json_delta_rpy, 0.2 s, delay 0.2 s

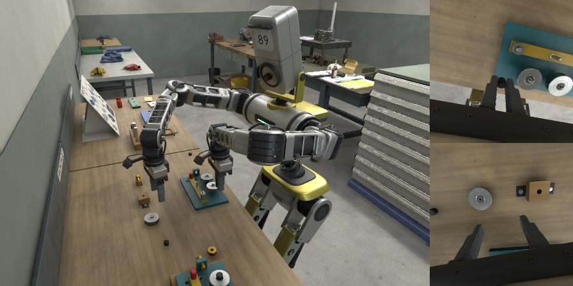R 511 -56 82, -1 0 -100, 1 -100 0, 64. L 300 6 77, 0 0 -100, -13 -99 0, 15. Base. Camera 745 778 690, -43 -78 -44, -87 49 0

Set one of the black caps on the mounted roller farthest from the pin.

{"left": {"position": {"x": -0.2, "y": -11.8, "z": -6.2}, "grip": 0.00}}
